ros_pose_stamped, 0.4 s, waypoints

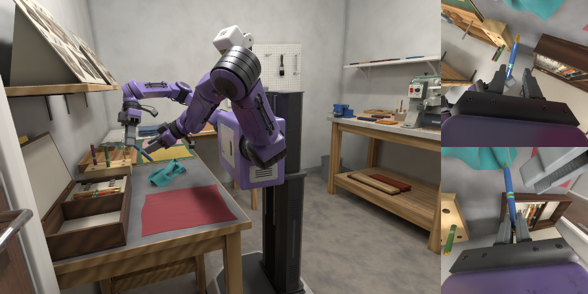R 502 -37 175, 15 41 -90, -42 85 32, 12. L 426 -11 158, 77 -43 -47, 30 90 -33, 36. Base. Camera 368 905 376, -22 -94 -26, -97 24 -5
right_pose: {position: {x: 0.5016, y: -0.0372, z: 0.1748}, orientation: {x: -0.195, y: 0.955, z: 0.192, w: 0.116}}
right_gripper: {position: 0.0123}
left_pose: {position: {x: 0.4263, y: -0.0113, z: 0.1583}, orientation: {x: 0.056, y: 0.856, z: -0.220, w: 0.465}}
left_gripper: {position: 0.0363}
base: {forward: 0.0000, left: 0.0000, turn_left: 0.000}

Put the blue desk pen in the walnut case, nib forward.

right_pose: {position: {x: 0.4960, y: -0.0336, z: 0.1744}, orientation: {x: -0.198, y: 0.955, z: 0.197, w: 0.103}}
right_gripper: {position: 0.0063}
left_pose: {position: {x: 0.4228, y: -0.0140, z: 0.1596}, orientation: {x: 0.059, y: 0.849, z: -0.230, w: 0.472}}
